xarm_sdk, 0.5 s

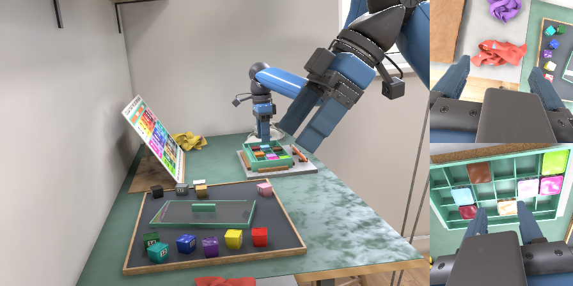R 246 -643 102, 1 -1 -100, 15 99 -1, 48. L 495 131 313, 63 -13 -77, -20 -98 0, 94. Camera 750 650 457, -24 -94 -25, -96 27 -10
right.set_servo_cartesian([246.0, -642.6, 101.9, -179.7, 0.6, 171.3])
right.set_gripper_position(434)
left.set_servo_cartesian([494.8, 131.4, 313.1, -179.9, -40.0, -11.5])
left.set_gripper_position(850)

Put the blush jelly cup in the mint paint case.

right.set_servo_cartesian([292.9, -531.5, 101.7, -180.0, 0.2, 178.6])
left.set_servo_cartesian([495.0, 131.3, 313.1, -180.0, -40.0, -11.5])
